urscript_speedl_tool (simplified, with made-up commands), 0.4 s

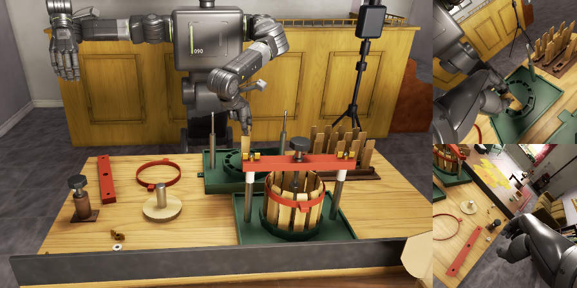R -438 298 1031, 0 100 0, 32 0 -95, 30, tips 15 24 124, 21 69 125, 4 69 125, -12 70 122, -28 72 109. L 99 469 999, 21 98 -3, -23 2 -97, 4, tips 15 -37 124, 24 -56 125, 7 -56 126, -10 -43 56, -22 -42 51. Base. Camera 674, 0 46 89, 100 0 0

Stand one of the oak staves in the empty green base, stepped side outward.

right: speedl(in_tool([0.001, 0.000, 0.000, 0.00, 0.00, 0.00]), a=5)
right: rq_move(176)
right: set_thumb([0.000, 0.000, 0.000])
right: set_index([0.000, 0.000, 0.000])
right: set_middle([0.000, 0.000, 0.000])
right: set_ring([0.000, 0.000, 0.000])
right: set_little([0.000, 0.000, 0.000])
left: speedl(in_tool([-0.040, 0.016, 0.034, -0.08, 0.01, 0.41]), a=5)
left: rq_move(255)
left: set_thumb([0.000, 0.000, 0.000])
left: set_index([0.000, 0.000, 0.000])
left: set_middle([0.000, 0.000, 0.000])
left: set_ring([0.000, 0.000, 0.000])
left: set_little([0.000, 0.000, 0.000])
set_base([0.000, 0.000, 0.000])
